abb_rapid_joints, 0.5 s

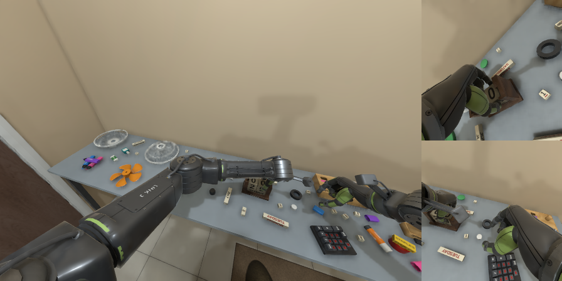R joints 78 76 -85 119 63 -45 69, 482 -241 166, 6 42 -91, 99 -14 1, 23, tips 15 20 124, 15 73 126, 7 44 74, -10 41 66, -21 39 60. L joints 73 -5 -87 65 37 -82 69, 561 -70 66, -3 14 -99, -100 2 3, 27, tips 15 -17 124, 15 -74 126, 6 -45 63, -10 -42 56, -22 -42 51. Torso joints 396. Base. Head 17 36. Camera 106 44 602, 77 24 -59, 30 -95 1
T_ROB_R: MoveAbsJ [77.7,75.7,-84.7,118.9,63.0,-45.4,69.3], vmax, fine, tool0;
T_ROB_R: g_MoveTo 23.2;
T_ROB_R: Set_thumb [15.1,20.1,124.2];
T_ROB_R: Set_index [15.3,73.1,125.5];
T_ROB_R: Set_middle [6.6,43.5,73.9];
T_ROB_R: Set_ring [-9.8,40.6,66.1];
T_ROB_R: Set_little [-21.1,39.0,59.6];
T_ROB_L: MoveAbsJ [73.4,-4.5,-87.1,65.1,37.4,-81.8,69.4], vmax, fine, tool0;
T_ROB_L: g_MoveTo 26.9;
T_ROB_L: Set_thumb [14.9,-17.4,124.3];
T_ROB_L: Set_index [15.1,-73.9,125.7];
T_ROB_L: Set_middle [6.5,-44.7,62.7];
T_ROB_L: Set_ring [-10.3,-42.2,56.1];
T_ROB_L: Set_little [-22.0,-41.8,50.6];
Set_torso [395.6];
Set_base [0.0,0.0,0.0];
Set_head [17.5,36.1];

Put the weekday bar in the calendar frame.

T_ROB_R: MoveAbsJ [63.1,72.5,-88.3,129.5,31.4,-45.6,94.9], vmax, fine, tool0;
T_ROB_R: g_MoveTo 23.5;
T_ROB_R: Set_thumb [14.9,20.0,124.3];
T_ROB_R: Set_index [15.3,73.3,125.5];
T_ROB_R: Set_middle [5.8,43.1,73.5];
T_ROB_R: Set_ring [-9.9,40.8,66.1];
T_ROB_R: Set_little [-21.5,38.9,60.1];
T_ROB_L: MoveAbsJ [78.6,-3.8,-85.0,68.2,41.8,-86.0,68.9], vmax, fine, tool0;
T_ROB_L: g_MoveTo 32.3;
T_ROB_L: Set_thumb [14.8,-16.2,124.4];
T_ROB_L: Set_index [15.0,-77.8,125.7];
T_ROB_L: Set_middle [6.5,-43.7,73.9];
T_ROB_L: Set_ring [-9.9,-40.1,64.4];
T_ROB_L: Set_little [-21.3,-39.0,59.0];
Set_base [-0.1,0.0,0.0];
Set_head [17.5,36.0];
